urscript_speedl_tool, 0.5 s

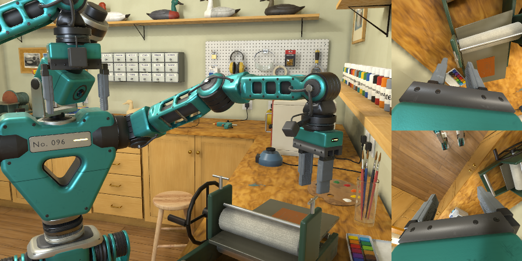R -239 94 712, 0 100 0, 89 0 47, 94. L 256 268 731, 0 100 0, -42 0 91, 44. Camera 1409, 0 20 98, 100 0 0

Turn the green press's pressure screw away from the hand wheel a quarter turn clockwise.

speedl(in_tool([0.000, 0.000, 0.000, 0.00, 0.00, 0.00]), a=5) # right
rq_move(0) # right
speedl(in_tool([0.000, -0.002, 0.030, -0.01, 0.00, -0.04]), a=5) # left
rq_move(136) # left
